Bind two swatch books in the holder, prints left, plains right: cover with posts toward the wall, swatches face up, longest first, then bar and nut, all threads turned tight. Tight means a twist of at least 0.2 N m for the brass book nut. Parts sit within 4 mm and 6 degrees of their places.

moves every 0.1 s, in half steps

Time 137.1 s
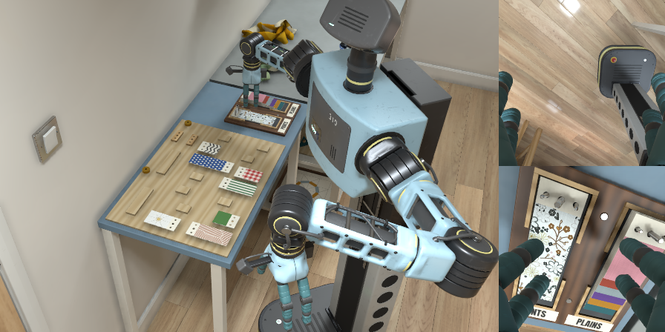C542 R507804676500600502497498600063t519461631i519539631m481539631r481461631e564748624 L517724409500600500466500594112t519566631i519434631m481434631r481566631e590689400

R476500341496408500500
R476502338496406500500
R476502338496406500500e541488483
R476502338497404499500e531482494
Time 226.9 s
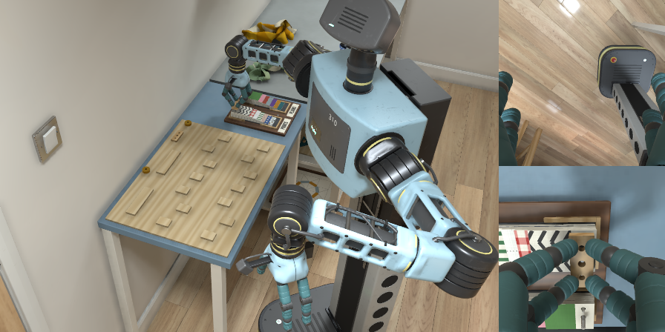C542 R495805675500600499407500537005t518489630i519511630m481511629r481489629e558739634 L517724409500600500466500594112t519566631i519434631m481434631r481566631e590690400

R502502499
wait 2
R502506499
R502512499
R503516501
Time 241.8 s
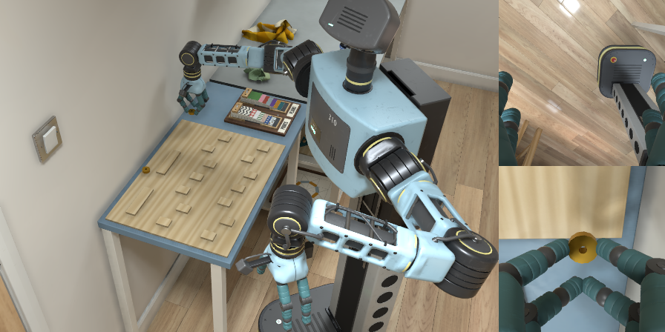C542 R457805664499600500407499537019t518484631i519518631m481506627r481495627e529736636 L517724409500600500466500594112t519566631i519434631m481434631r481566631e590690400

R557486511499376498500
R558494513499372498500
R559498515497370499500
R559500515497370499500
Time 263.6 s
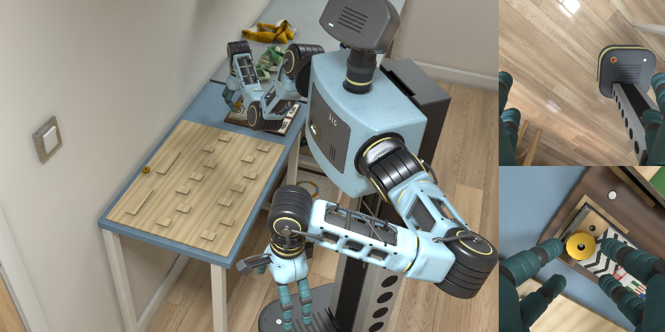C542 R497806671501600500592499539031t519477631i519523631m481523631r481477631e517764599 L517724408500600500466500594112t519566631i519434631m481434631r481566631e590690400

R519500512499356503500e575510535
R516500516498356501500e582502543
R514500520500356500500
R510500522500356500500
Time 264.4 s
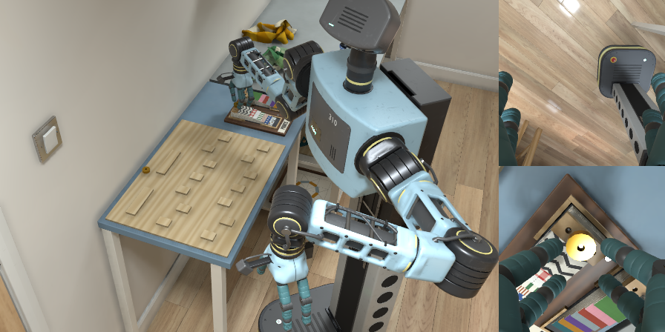C542 R499806677501600500451500587031t519477631i519523631m481523631r481477631e540762613 L517724408500600500466500594112t519566631i519434631m481434631r481566631e590689400

R488498516498358501500
R485498513499356503500
R483498510501356502500
R480498505501356502500
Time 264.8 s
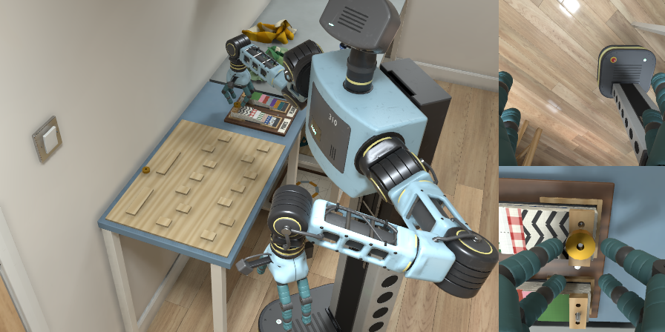C542 R496806680500600500403500522031t519477631i519523631m481523631r481477631e545756621 L517724408500600500466500594112t519566631i519434631m481434631r481566631e590690400

R481500499500356500500
R481502495500356500500
R483504491500356500500
R484504488498356501500
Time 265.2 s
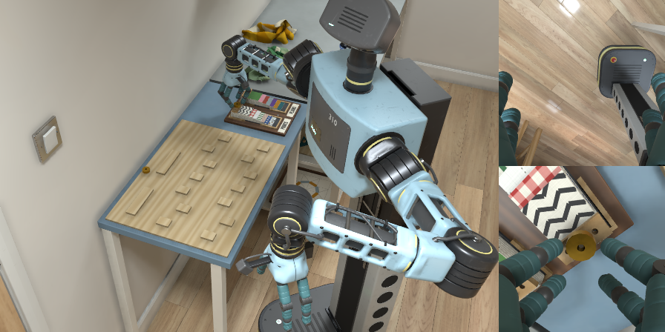C542 R493807679500600501418501442031t519477631i519523631m481523631r481477631e548751626 L517724409500600500466500594112t519566631i519434631m481434631r481566631e590690400

R487504485498356501500
R491502480500356500500
R494500481500374500500t500505500i500496500m500495500r500505500
R498498485500402500500
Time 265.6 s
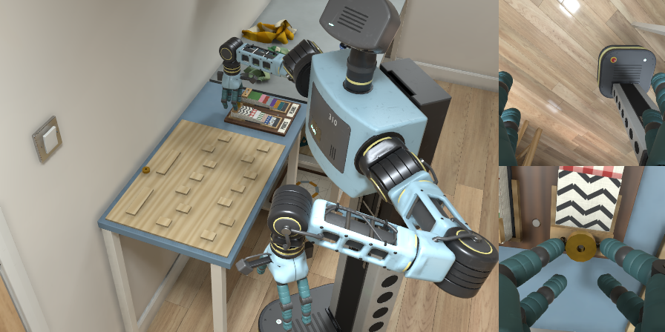C542 R491807676500600501484501401027t519479631i519522631m481521631r481479631e552746630 L517724409500600500466500594112t519566631i519434631m481434631r481566631e590689400

R499498491498438501500t500505500i500496500m500495500r500505500
Ri500496500m500495500r500505500
Rt500499500i500496500m500496500
Rt500503499i500495499m500496499r500504499
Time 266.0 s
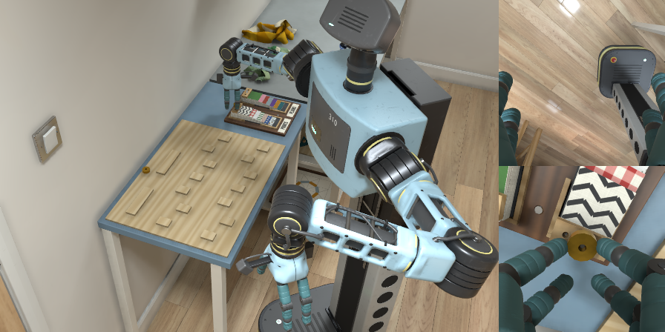C542 R491807675500600500504500400022t519481631i519519631m481516631r481484631e553744631 L517724408500600500466500594112t519566631i519434631m481434631r481566631e590689400

Rt500510496i500487495m500488495r500512495
R503500501t500516494i500479491m500480491r500520491
Rt500516494i500477490m500481491r500519491
Rt500516494i500476490
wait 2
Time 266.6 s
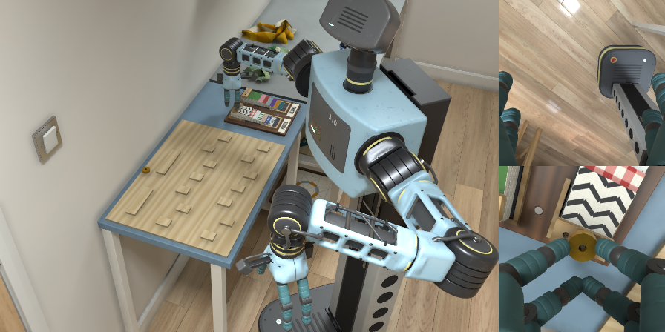C542 R491807675500600500503500400018t519484630i519518631m481506627r481495627e553744631 L517724409500600500466500594112t519566631i519434631m481434631r481566631e590690400

Ri500476489
R503498501
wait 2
R502498499
R502498499500504500500
R502498503500526500500
R502498508500554500500
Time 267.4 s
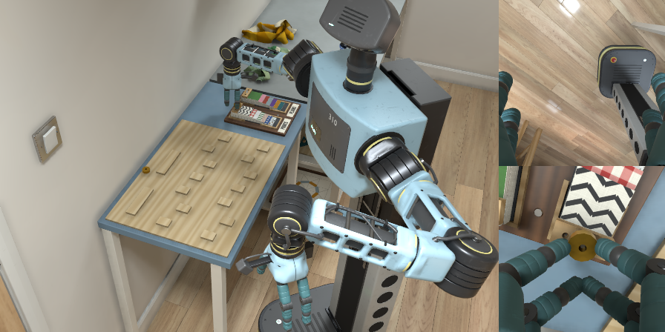C542 R491807675500600500496500400018t519484630i519518631m481506627r481495627e553745631 L517724409500600500466500594112t519566631i519434631m481434631r481566631e590690400

R505498513500592500500
R507498517500620500500e481530479
R513498518500638500500
R516500516500646500500
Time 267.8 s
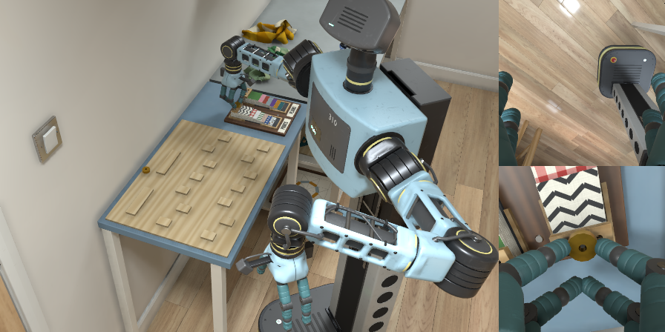C542 R492807678500600500434499425018t519484630i519518631m481506627r481495627e550749628 L517724409500600500466500594112t519566631i519434631m481434631r481566631e590690400

R519498512500648500500
R521498509500648500500
R523498503500648500500
R525500499500648500500
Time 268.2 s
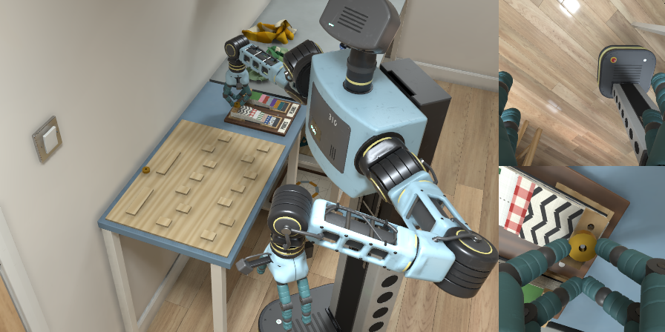C542 R495807680499600500400499501018t519484630i519518631m481506627r481495627e547754624 L517724409500600500466500594112t519566631i519434631m481434631r481566631e590690400

R523500496500648500500
R522498490499648498500
R517498486499648498500
R515498482499648498500
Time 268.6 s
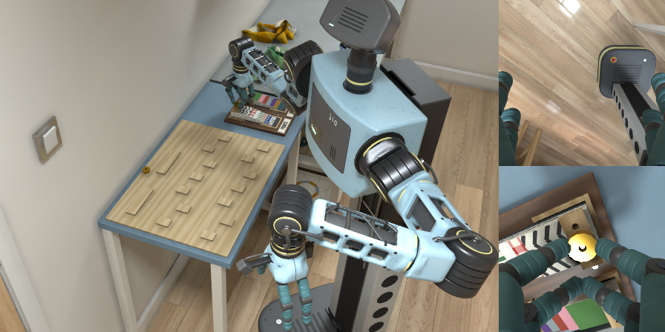C542 R499807678499600500436500577018t519484630i519518631m481506627r481495627e544759617 L517724409500600500466500594112t519566631i519434631m481434631r481566631e590690400

R511500480500648500500
R506500478500648500500
R501498478500648500500
R497498479500646500500
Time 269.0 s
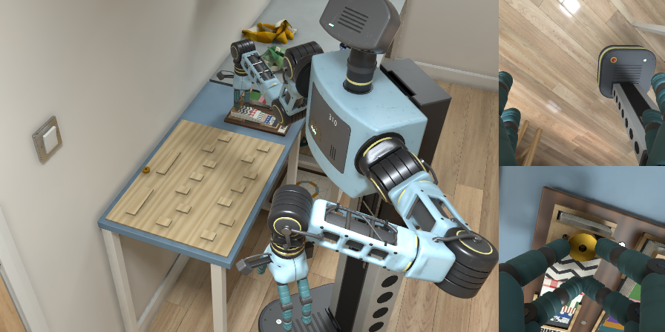C542 R500807674499600500517500599018t519484630i519518631m481506627r481495627e536764609 L517724408500600500466500594112t519566631i519434631m481434631r481566631e590690400

R493498479500646500500
R487500482500648500500
R485498486499648498500
R481498488499648498500
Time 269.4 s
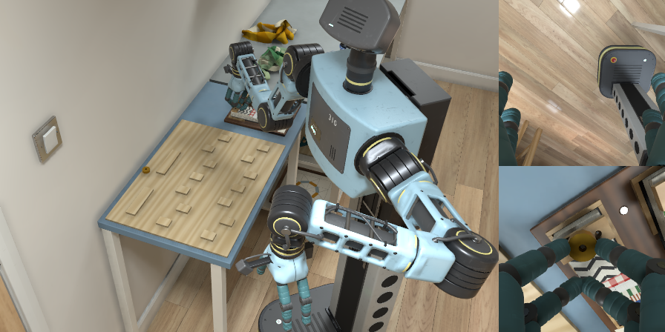C542 R497807671499600500585501552018t519484630i519518631m481506627r481495627e525766601 L517724408500600500466500594112t519566631i519434631m481434631r481566631e590690400

R480498493499648498500
R479498496500648500500
R479498503500648500500
R481498506500646500500
